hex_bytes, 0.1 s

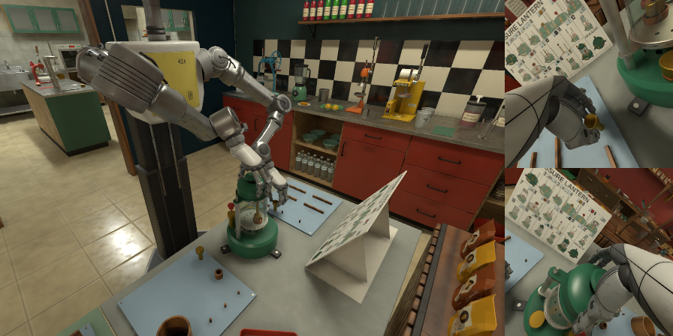R 1 446 694, -1 100 3, 75 3 -66, 100, tips 9 -5 134, 32 109 132, 6 115 132, -22 106 129. L 100 641 855, 0 100 0, -75 0 66, 28, tips 15 -28 134, 26 -73 135, 7 -72 136, -11 -43 72. Base. Camera 700, 0 48 88, 100 0 0

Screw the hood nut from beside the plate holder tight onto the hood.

80080080080080080007D7FB7EF8008008008008008117F97FD80F7FF800800800800800800CEC8037F0800800811800800813800800800800800800800
